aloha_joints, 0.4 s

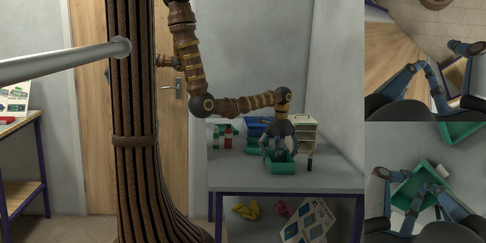R joints 52 11 -77 93 11 -95 31, 548 -117 853, 0 0 -100, 100 -9 0, 97, tips 0 -57 178, 6 0 181, 0 59 179, -6 0 181. L joints 74 36 91 115 -39 -109 -92, -284 537 1040, 0 0 -100, -5 -100 0, 150, tips 0 85 178, 8 0 181, 0 -85 179, -4 0 181. Torso joints 600. Base. Camera 44 -1639 1460, 4 96 -28, 100 -4 -1
[1.285, 0.632, 1.585, 2.005, -0.673, -1.909, -1.611, 0.77, 0.000, 0.085, 0.178, 0.008, 0.000, 0.181, 0.000, -0.085, 0.179, -0.004, 0.000, 0.181, 0.909, 0.198, -1.349, 1.616, 0.194, -1.660, 0.538, 0.50, 0.000, -0.057, 0.178, 0.006, 0.000, 0.181, 0.000, 0.059, 0.179, -0.006, 0.000, 0.181, 0.600, 0.000, 0.000, 0.000]

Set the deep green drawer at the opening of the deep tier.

[1.285, 0.632, 1.585, 2.005, -0.673, -1.909, -1.611, 0.77, 0.000, 0.085, 0.178, -0.044, 0.000, 0.135, 0.000, -0.085, 0.179, 0.046, 0.000, 0.135, 0.906, 0.200, -1.339, 1.670, 0.197, -1.716, 0.542, 0.42, 0.000, -0.021, 0.164, -0.047, 0.000, 0.136, 0.000, 0.008, 0.156, 0.047, 0.000, 0.136, 0.600, 0.000, 0.000, 0.000]
